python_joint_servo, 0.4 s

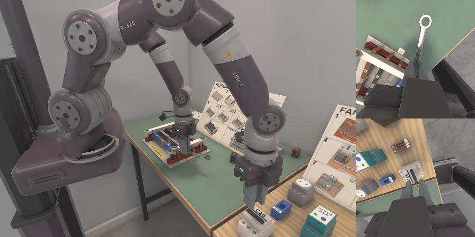R joints 31 26 34 88 1 32 59, 407 -392 987, 1 1 -100, -100 1 -1, 21. L joints -37 30 35 88 -1 26 -17, 372 -47 951, 0 1 -100, -82 -57 0, 13. Torso joints 808. Base. Camera 116 -666 1361, 33 87 -38, 93 -38 -6
right.servo_j([0.534, 0.461, 0.587, 1.535, 0.016, 0.554, 1.036])
right.gripper.move(0.021)
left.servo_j([-0.650, 0.527, 0.616, 1.541, -0.009, 0.459, -0.303])
left.gripper.move(0.013)
torso.move(0.808)
base.move(0.000, 0.000, 0.000)

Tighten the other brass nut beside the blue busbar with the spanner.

right.servo_j([0.533, 0.460, 0.587, 1.535, 0.015, 0.554, 1.038])
left.servo_j([-0.536, 0.382, 0.645, 1.679, -0.007, 0.436, -0.255])
left.gripper.move(0.000)
